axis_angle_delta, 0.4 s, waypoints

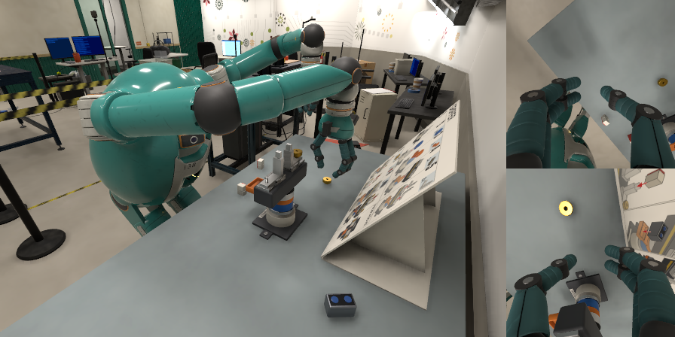R 579 8 101, 0 0 -100, 91 -42 0, 38, tips 0 -28 145, 12 27 147, -12 27 147. L 436 280 164, 1 -1 -100, 70 -71 1, 26, tips 0 22 145, 12 -21 147, -12 -21 147. Base. Camera 651 -602 433, -38 78 -50, 90 43 -2

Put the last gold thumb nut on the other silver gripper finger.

right position: -1.1 8.0 -3.9; rotation: 0.01 -0.01 1.00 16.1; gripper: 3.8; thumb: 0.0 0.0 0.0; index: 0.0 0.0 0.0; middle: 0.0 0.0 0.0
left position: -0.3 1.8 -0.2; rotation: 0.50 0.21 0.84 0.9; gripper: 2.6; thumb: 0.0 0.0 0.0; index: 0.0 0.0 0.0; middle: 0.0 0.0 0.0
